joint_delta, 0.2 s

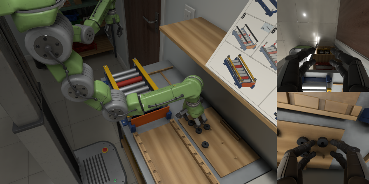R joints 12 11 13 79 150 110 33, 570 -279 28, 23 4 -97, -18 98 0, 39, tips 18 -28 147, 18 28 147, -18 28 147, -18 -28 146. L joints 40 6 43 67 71 -161 -149, 433 493 151, 0 0 -100, 100 0 0, 39, tips 18 28 146, 18 -28 147, -18 -28 147, -18 27 147. Torso joints 777. Base. Camera 118 -758 799, 25 69 -68, 92 -39 -5

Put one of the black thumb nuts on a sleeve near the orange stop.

R500500500500500499500486t500508500i500491500m500491500r500508500 L500500500500500500500501t500501500i500500500m500500500r500500500 B500500500
